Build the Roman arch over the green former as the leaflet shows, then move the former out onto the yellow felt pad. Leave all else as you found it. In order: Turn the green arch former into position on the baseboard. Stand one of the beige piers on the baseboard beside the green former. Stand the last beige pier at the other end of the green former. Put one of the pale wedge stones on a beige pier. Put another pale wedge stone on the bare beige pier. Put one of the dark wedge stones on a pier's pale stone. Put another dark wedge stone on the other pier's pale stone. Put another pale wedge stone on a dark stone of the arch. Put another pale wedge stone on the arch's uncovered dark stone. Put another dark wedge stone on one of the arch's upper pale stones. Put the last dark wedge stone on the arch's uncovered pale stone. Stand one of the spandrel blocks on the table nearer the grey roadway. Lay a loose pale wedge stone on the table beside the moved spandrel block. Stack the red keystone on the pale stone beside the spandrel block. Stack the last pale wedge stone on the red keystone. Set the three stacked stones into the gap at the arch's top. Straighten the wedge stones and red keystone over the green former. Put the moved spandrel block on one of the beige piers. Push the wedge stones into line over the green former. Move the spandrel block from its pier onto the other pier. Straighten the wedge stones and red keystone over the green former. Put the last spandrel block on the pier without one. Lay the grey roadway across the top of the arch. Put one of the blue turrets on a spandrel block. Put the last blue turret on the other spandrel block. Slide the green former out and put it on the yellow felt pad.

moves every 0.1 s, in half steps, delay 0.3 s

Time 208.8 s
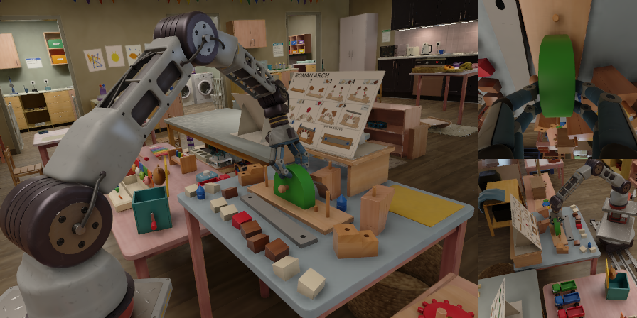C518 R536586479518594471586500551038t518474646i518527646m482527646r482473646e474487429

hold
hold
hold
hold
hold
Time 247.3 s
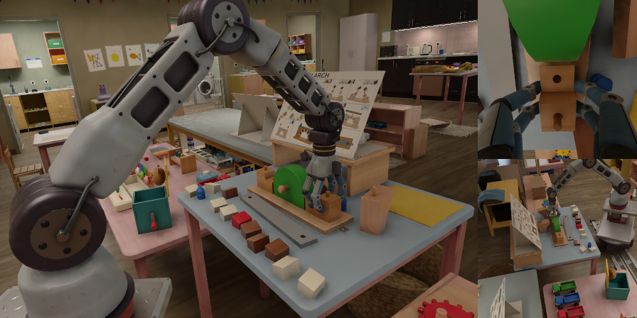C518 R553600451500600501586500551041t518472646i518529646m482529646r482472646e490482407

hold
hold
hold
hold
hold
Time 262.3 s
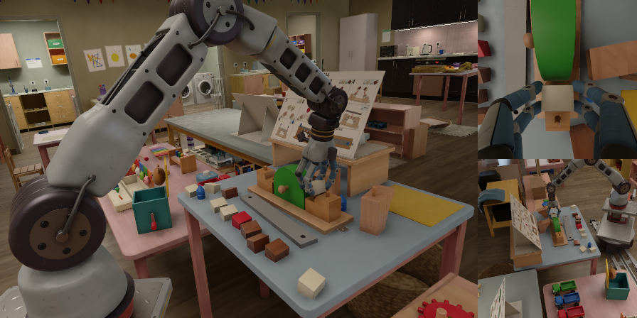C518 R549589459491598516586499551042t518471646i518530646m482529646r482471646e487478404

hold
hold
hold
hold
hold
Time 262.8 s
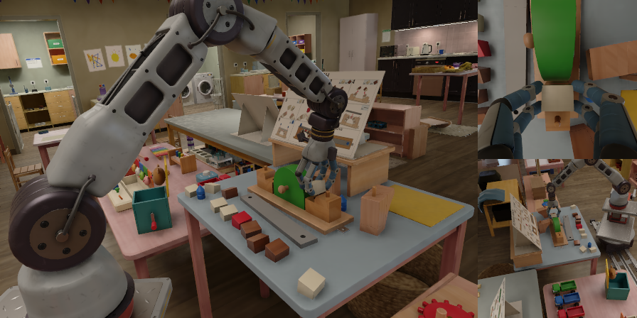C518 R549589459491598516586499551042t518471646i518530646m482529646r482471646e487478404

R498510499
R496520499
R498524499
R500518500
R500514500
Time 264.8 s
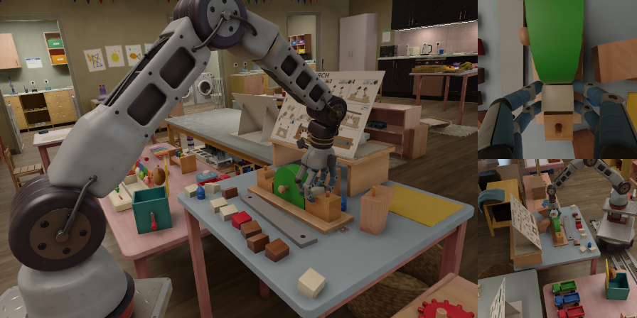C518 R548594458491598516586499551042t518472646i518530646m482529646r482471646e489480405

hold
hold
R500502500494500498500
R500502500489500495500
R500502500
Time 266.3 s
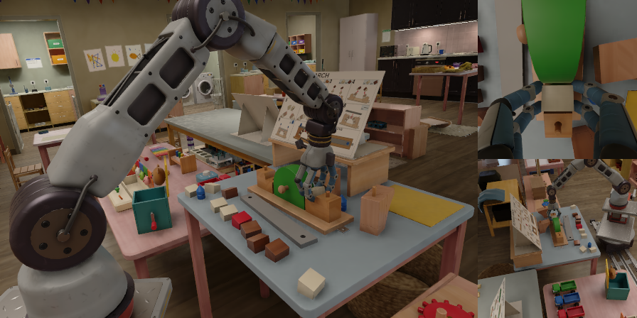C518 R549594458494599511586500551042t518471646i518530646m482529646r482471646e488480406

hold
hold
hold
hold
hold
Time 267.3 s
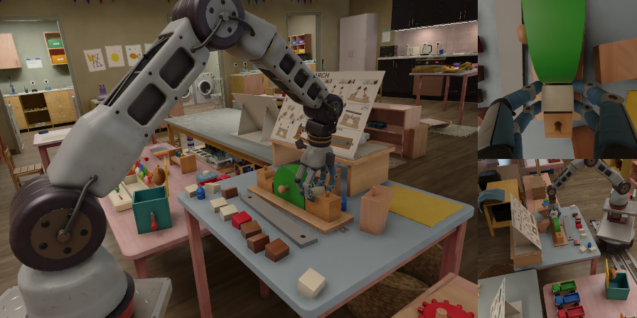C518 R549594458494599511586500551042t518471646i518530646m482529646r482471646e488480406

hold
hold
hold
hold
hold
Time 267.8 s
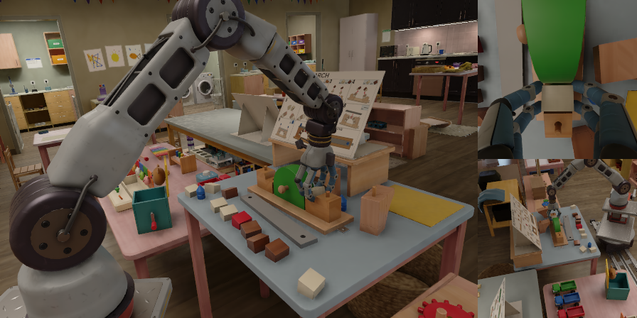C518 R549594458494599511586500551042t518471646i518530646m482529646r482471646e488480406

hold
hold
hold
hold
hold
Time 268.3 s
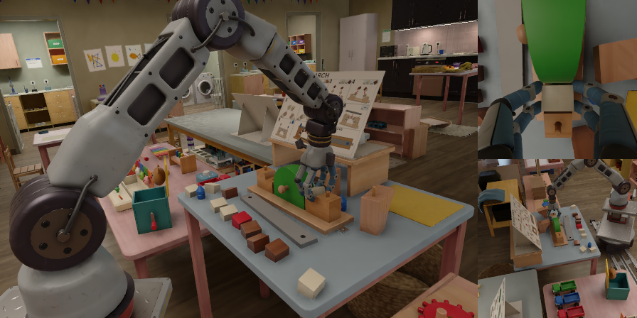C518 R549594458494599511586500551042t518471646i518530646m482529646r482471646e488480406

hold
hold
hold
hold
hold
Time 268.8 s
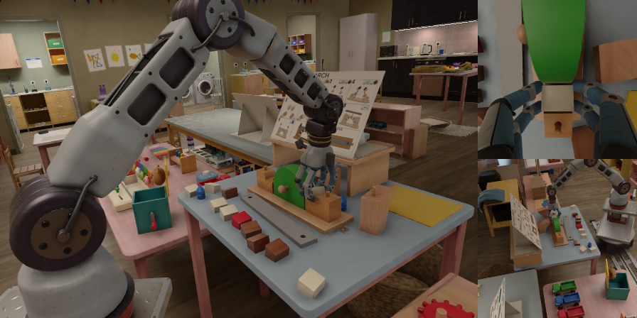C518 R549594458494599511586500551042t518471646i518530646m482529646r482471646e488480406

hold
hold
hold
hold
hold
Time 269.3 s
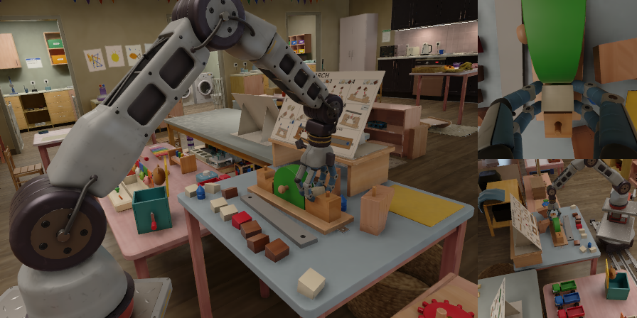C518 R549594458494599511586500551042t518471646i518530646m482529646r482471646e488480406

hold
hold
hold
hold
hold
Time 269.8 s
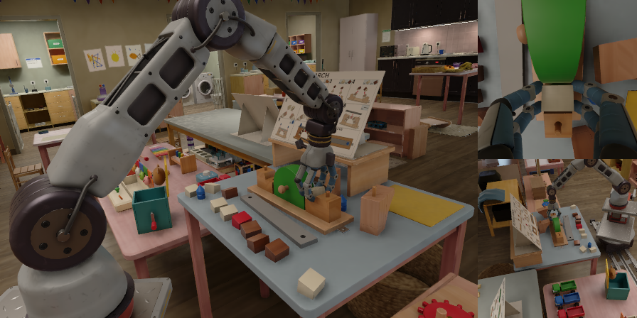C518 R549594458494599511586500551042t518471646i518530646m482529646r482471646e488480406

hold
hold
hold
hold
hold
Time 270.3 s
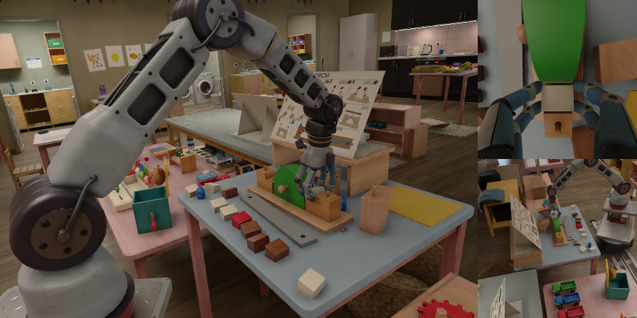C518 R549594458494599511586500551042t518471646i518530646m482529646r482471646e488480406

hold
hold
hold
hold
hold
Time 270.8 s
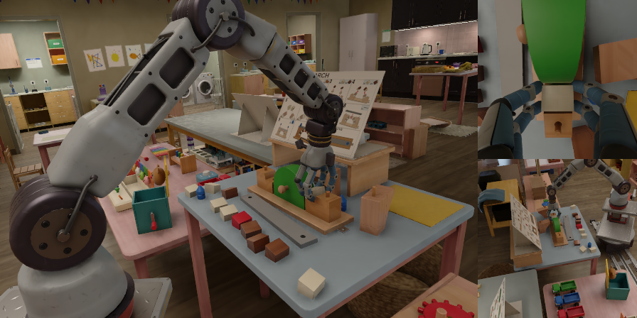C518 R549594458494599511586500551042t518471646i518530646m482529646r482471646e488480406

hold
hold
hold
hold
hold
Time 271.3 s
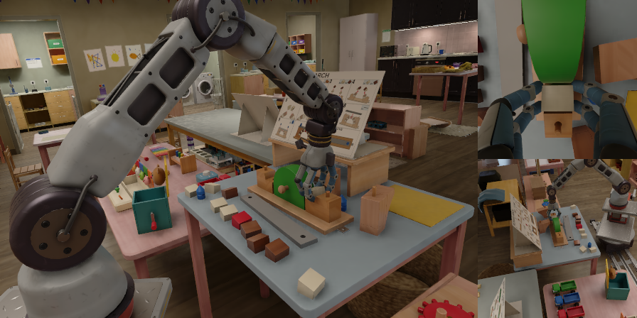C518 R549594458494599511586500551042t518471646i518530646m482529646r482471646e488480406

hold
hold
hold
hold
Rt500508498i500487497m500487497r500513497
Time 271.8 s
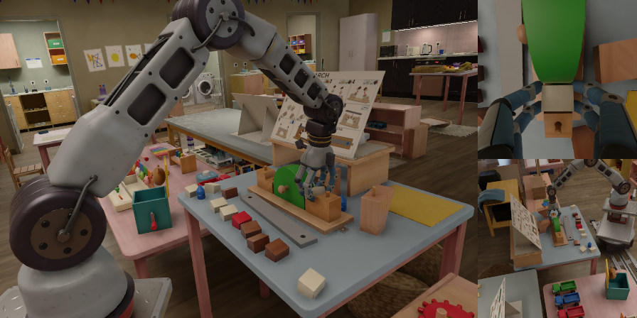C518 R549594458494599511586500551042t518471646i518530646m482529646r482471646e488480406

Rt500502500i500497500m500497500r500503500
Rt500499500i500501500m500501500r500499500
hold
R500504500i500501500m500501500
Rt500499500i500501500r500499500
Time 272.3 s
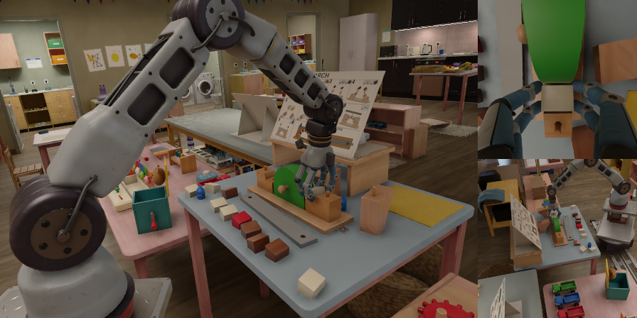C518 R549594458494599511586500551045t518470646i518531646m482530646r482470647e488480406

Rt500496500i500504500m500503500r500497500
Rt500491500i500508500m500508500r500492500
R500500500t500490500i500509500m500510500r500490500
R500494500
R501476498
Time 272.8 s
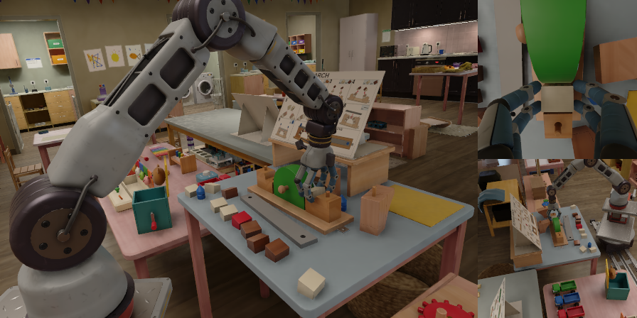C518 R549595458494599511586500551054t518465646i518535646m482534646r482466646e488480407

R499456496500498500500
R492436477499494498500
R487430454497492497500
R478446427497492497500
R473476408496490499500
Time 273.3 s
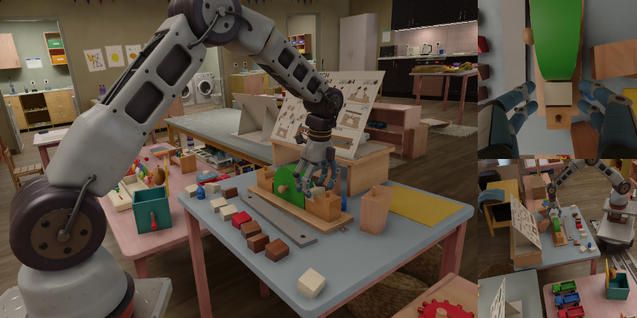C518 R548587457494599510585499553067t518458646i518541646m482541646r482459646e485476404

R471498397496490499500
R471514397497490497500
R469524396497490497500
R471528397497490497500
R472530400494492498500
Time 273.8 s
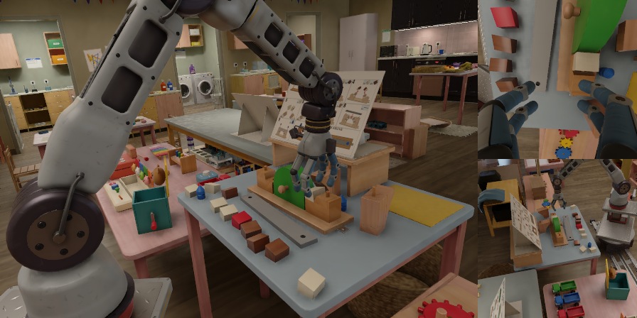C518 R542581434496600507580498560067t518458646i518541646m482541646r482458646e477465391

R470530399494492498500
R470530399494490498500
R470530399497490497500
R473528404497492497500
R475526411496492499500
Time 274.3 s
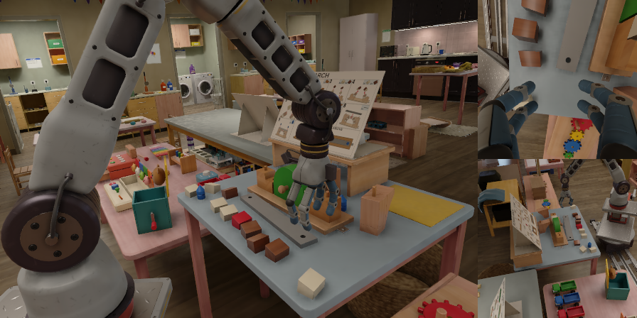C518 R535589407498600504575499566067t518458646i518541646m482541646r482458646e473460381

R479526425496492499500
R483526440496494499500
R488524463
R495524482498498499500
R498516493
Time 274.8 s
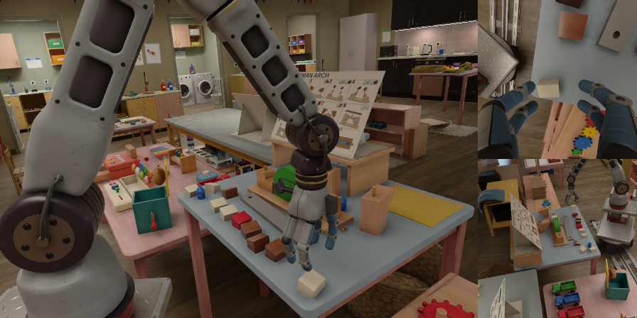C518 R529596386500600501570499571067t518458646i518541646m482541646r482458646e473458372

R499508498
R500502500
hold
hold
hold
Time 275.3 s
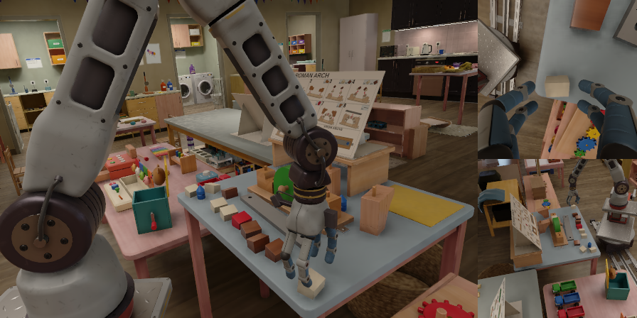C518 R528599383500600501569499572067t518458646i518541646m482541646r482458646e475459372

hold
hold
hold
hold
hold
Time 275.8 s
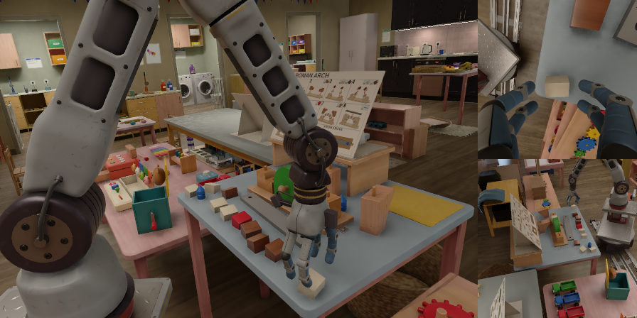C518 R528599383500600501569499572067t518458646i518541646m482541646r482458646e475459372

hold
hold
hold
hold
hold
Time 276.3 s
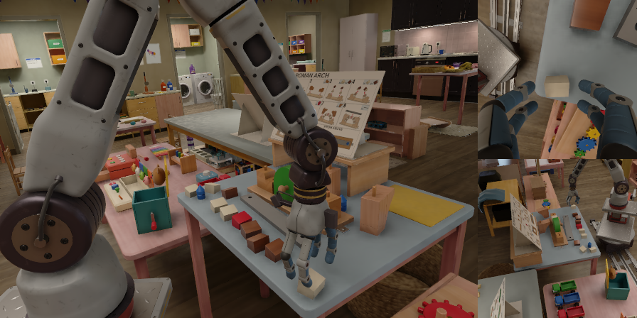C518 R528599383500600501569499572067t518458646i518541646m482541646r482458646e475459372

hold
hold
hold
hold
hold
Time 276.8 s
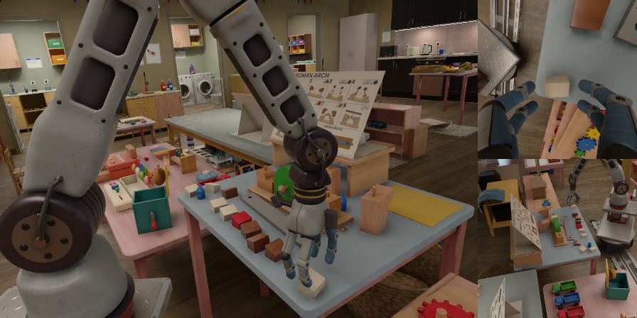C518 R528599383500600501569499572067t518458646i518541646m482541646r482458646e475459372

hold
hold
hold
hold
R500514500t500503500i500497500m500497500r500503500
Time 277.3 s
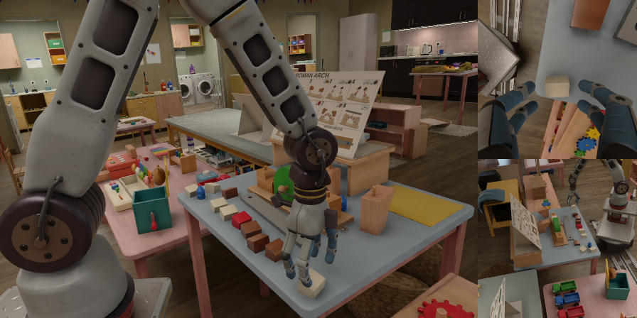C518 R528599383500600501569499572067t518458646i518541646m482541646r482458646e475459372

R501528498t500505500i500495500m500495500r500505500
R501536498m500495500r500505500
R501532498t500505500i500495500m500495500r500505500
R500530500500498500500t500505500i500495500m500495500r500505500
R500524500m500495500r500505500
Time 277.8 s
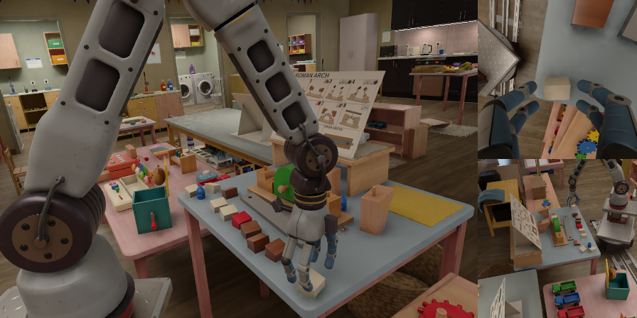C518 R528604383500600501569499572059t518462646i518537646m482538646r482462646e478461373

R500516500t500504500i500496500m500495500r500505500
R502508501t500504500i500496500m500495500r500505500
Rt500504500i500496500m500495500r500505500
R500502500t500501500i500496500m500499500r500500501
Rt500502500i500497500m500497499r500504499
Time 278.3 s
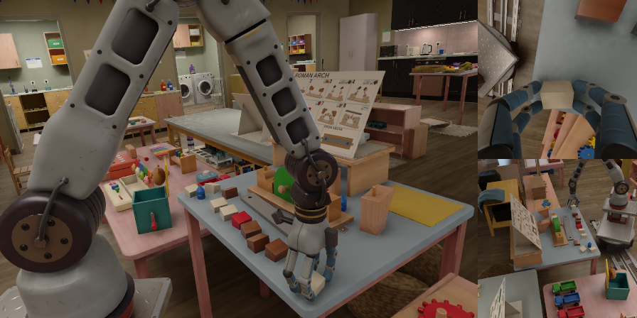C518 R528609383500600501569499573047t518469646i518532646m482531646r482469646e482464373

Rt500507498i500490498m500489497r500512497
Rt500513497i500482496m500481495r500520495
R500498500t500514496i500480494m500479494r500521494
R499480502t500513497
R499462510500502500500i500481495
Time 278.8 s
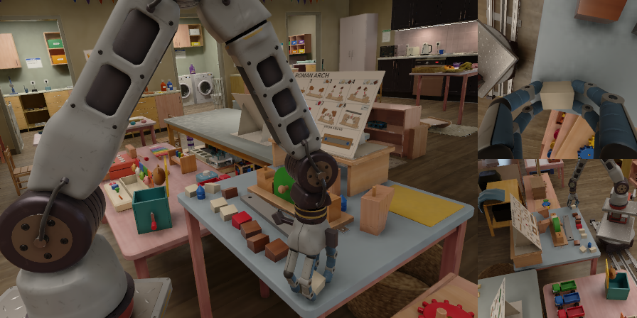C518 R528609383500600501569499573043t518471646i518529646m482529646r482471646e483464373

R499446537500504500500
R499442566500506500500
R498446589500506500500
R499456600500506500500
R499462606500506500500
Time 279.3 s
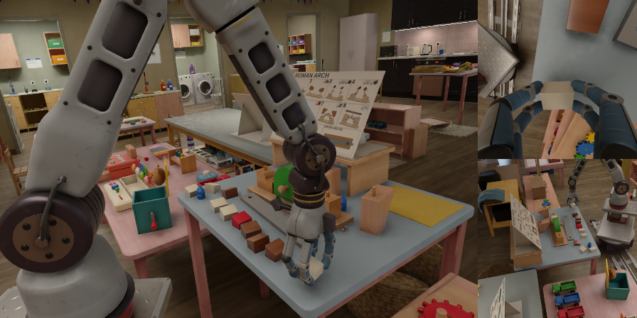C518 R528598392501600500571499570042t518471646i518529646m482529646r482471646e475460375

R497464608500506500500
R497466608502506501500
R497468608502506501500
R497466608502506501500
R497466608500506500500
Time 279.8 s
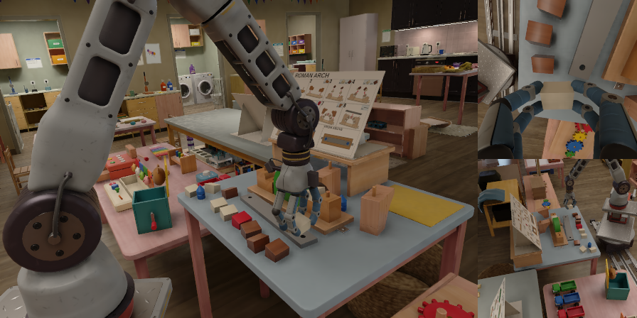C518 R527589417501600500574499567042t518471646i518529646m482529646r482471646e469459386

R499466606500508500500
R499468606500508500500
R497466606502506501500
R497466608502506501500
R499466608502506501500
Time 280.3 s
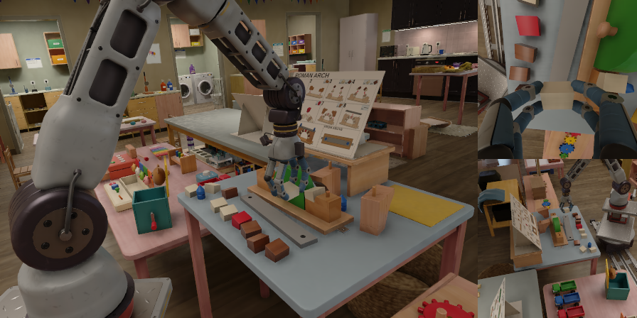C518 R526580445500600500579500562042t518471646i518529646m482529646r482471646e467461397

R499468608500506500500
R499470606500506500500
R497476608502506501500
R499492608502506501500
R497510608502506499500
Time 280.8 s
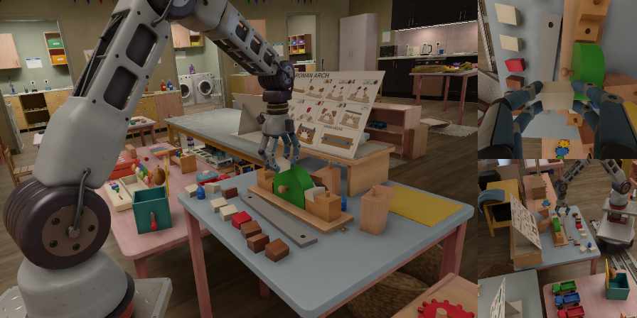C518 R525572472500600500582500558042t518471646i518529646m482529646r482471646e468468410

R497540591501506498500
R498560568500506500500
R500572542500506500500
R500566521502506501500
R500550508
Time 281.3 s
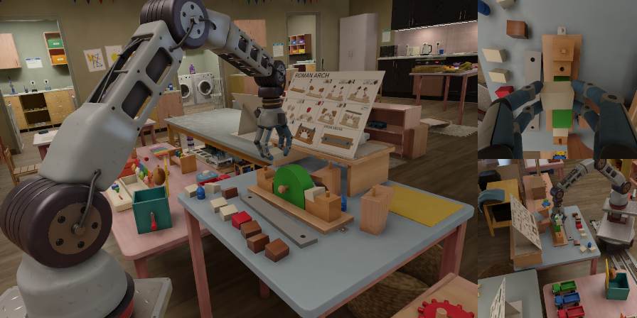C518 R524579498500600500585500553042t518471646i518529646m482529646r482471646e471481426

R501536502
R500518500
R500508500
hold
hold
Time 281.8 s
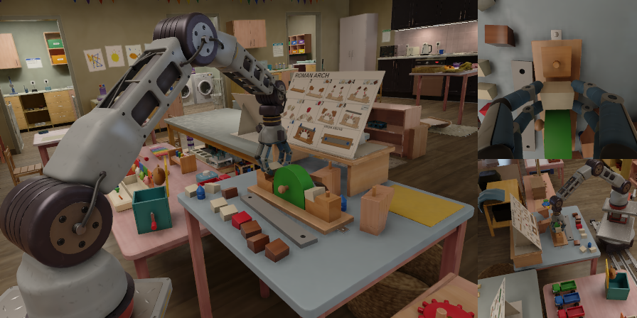C518 R524589500500600501586500551042t518471646i518529646m482529646r482471646e474487430

hold
hold
hold
hold
hold
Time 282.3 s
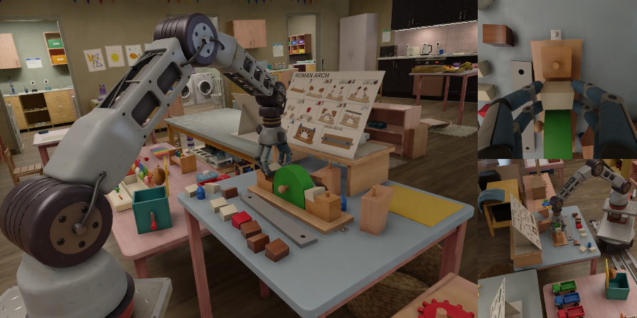C518 R524589500500600501586500551042t518471646i518529646m482529646r482471646e474487430

hold
hold
hold
R500502500
R501512498
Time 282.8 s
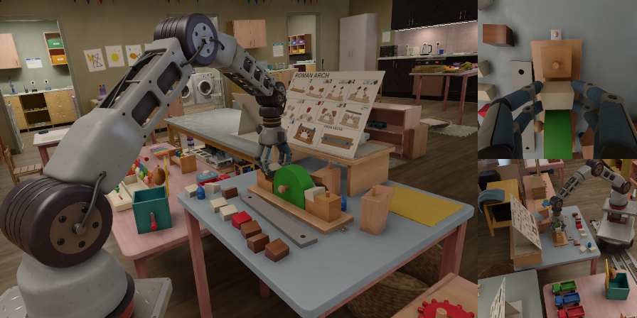C518 R524589500500600501586500551042t518471646i518529646m482529646r482471646e474487430

R501520498
R501524498
R500520500
R500514500
R500508500
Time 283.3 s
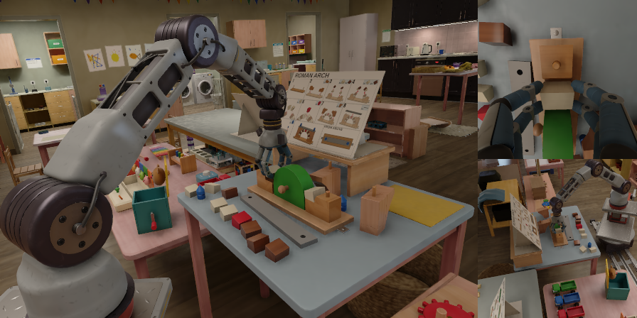C518 R524592499500600501586500551042t518471646i518529646m482529646r482471646e474488431

hold
hold
hold
Ri500481494m500481495
hold
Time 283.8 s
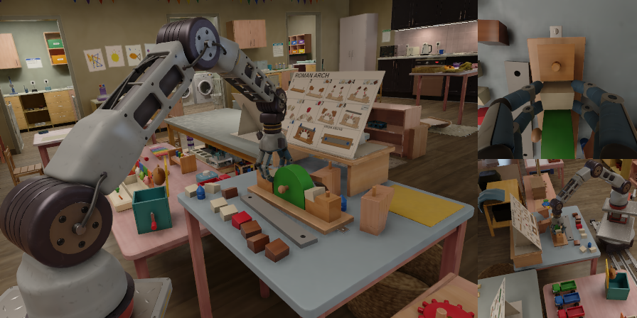C518 R524594499500600501586500551042t518471646i518529646m482529646r482471646e475489431

hold
hold
hold
hold
hold
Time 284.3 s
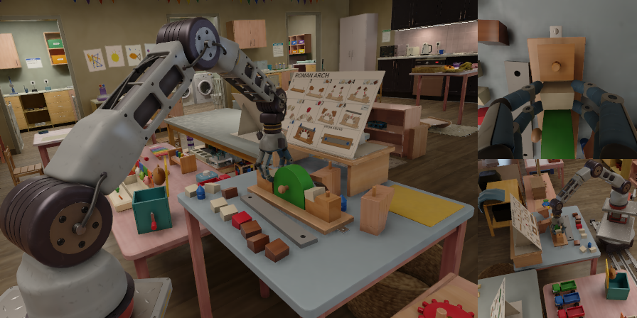C518 R524594499500600501586500551042t518471646i518529646m482529646r482471646e475489431

hold
hold
hold
hold
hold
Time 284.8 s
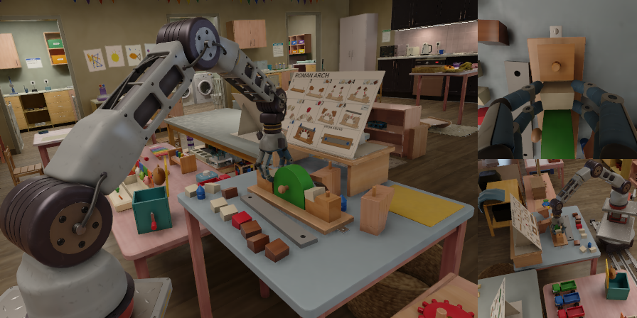C518 R524594499500600501586500551042t518471646i518529646m482529646r482471646e475489431

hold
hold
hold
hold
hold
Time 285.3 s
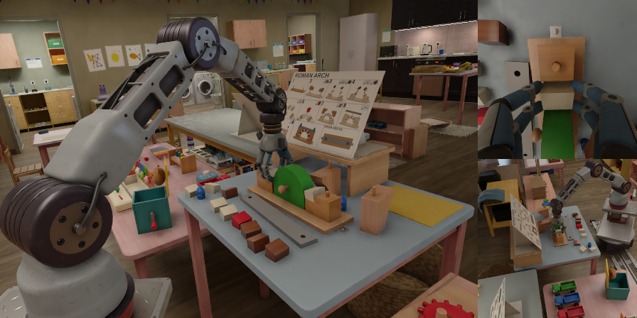C518 R524594499500600501586500551042t518471646i518529646m482529646r482471646e475489431

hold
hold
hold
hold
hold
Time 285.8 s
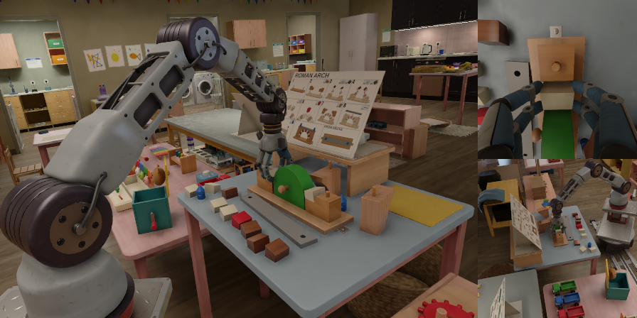C518 R524594499500600501586500551042t518471646i518529646m482529646r482471646e475489431

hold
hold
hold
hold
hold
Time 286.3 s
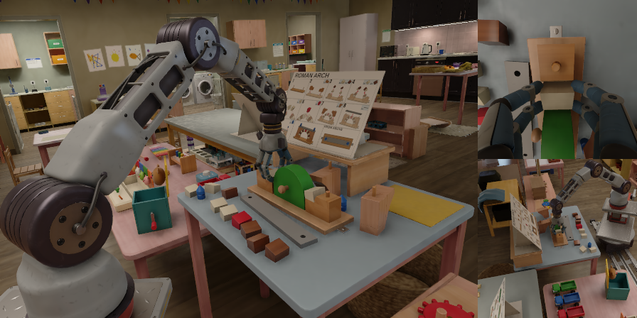C518 R524594499500600501586500551042t518471646i518529646m482529646r482471646e475489431

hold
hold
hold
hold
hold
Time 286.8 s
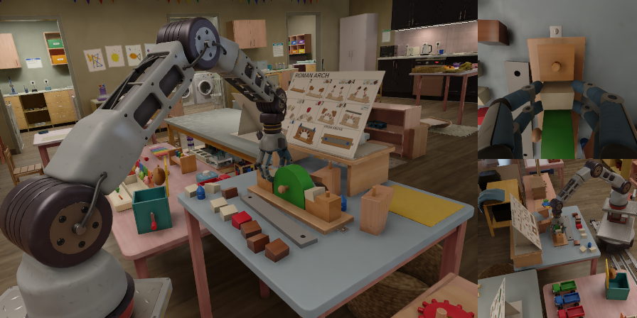C518 R524594499500600501586500551042t518471646i518529646m482529646r482471646e475489431

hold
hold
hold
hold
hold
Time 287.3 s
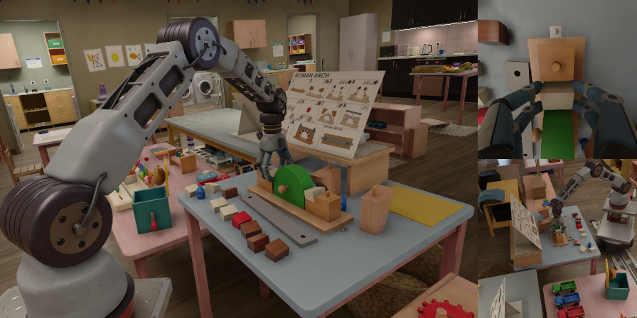C518 R524594499500600501586500551042t518471646i518529646m482529646r482471646e475489431

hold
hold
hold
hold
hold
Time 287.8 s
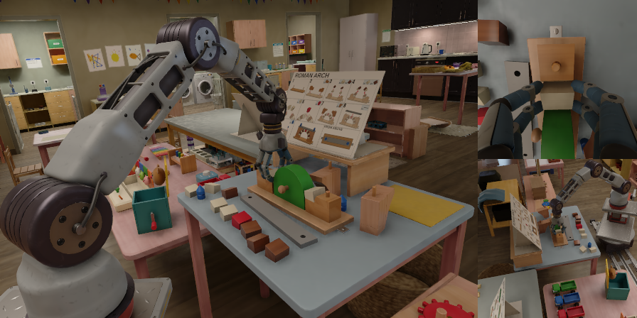C518 R524594499500600501586500551042t518471646i518529646m482529646r482471646e475489431

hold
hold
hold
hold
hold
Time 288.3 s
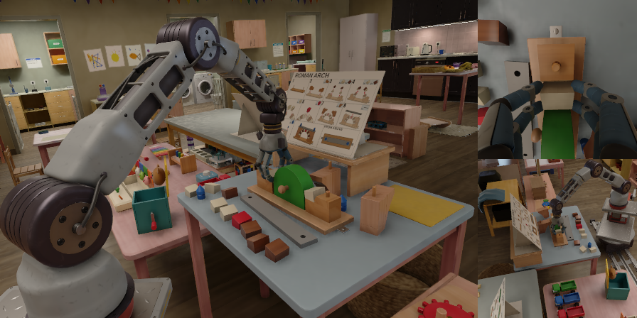C518 R524594499500600501586500551042t518471646i518529646m482529646r482471646e475489431

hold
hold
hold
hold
Rt500509498i500486497m500487498r500514497
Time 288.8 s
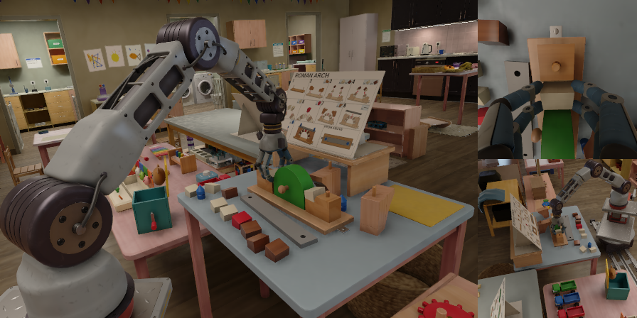C518 R524594499500600501586500551042t518471646i518529646m482529646r482471646e475489431

Rt500503499i500496499m500496499r500504499
Rt500499500i500501500m500501500r500499500
hold
Rt500499500
Rt500499500i500501500m500501500r500499500
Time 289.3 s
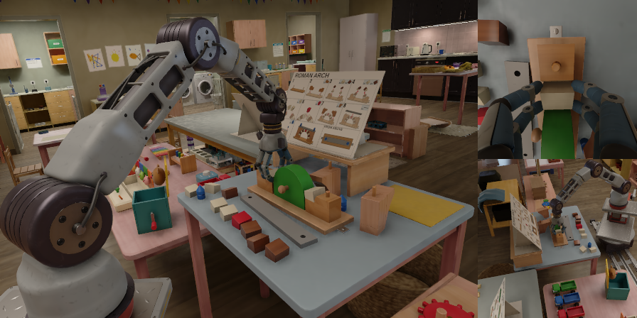C518 R524594499500600501586500551045t518470646i518530646m482530646r482470646e475489431

Rt500497500i500503500m500503500r500497500
Rt500493500i500508500m500508500r500492500
Rt500491500i500510500m500510500r500490500
R500494500
R500476500r500496500
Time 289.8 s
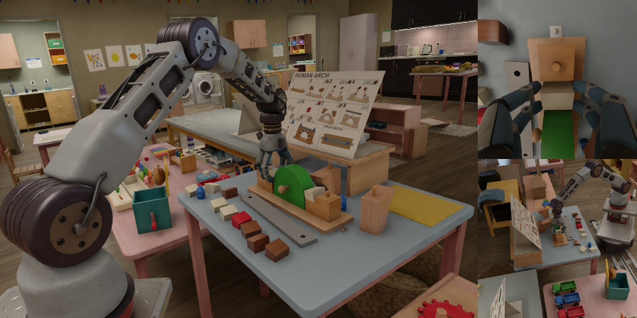C518 R524595499500600501586500551052t518466646i518534646m482534646r482466646e475489431

R496454501502500501500
R478434504504502501500
R456430508503502503500
R428454511503502503500
R407490516503504503500
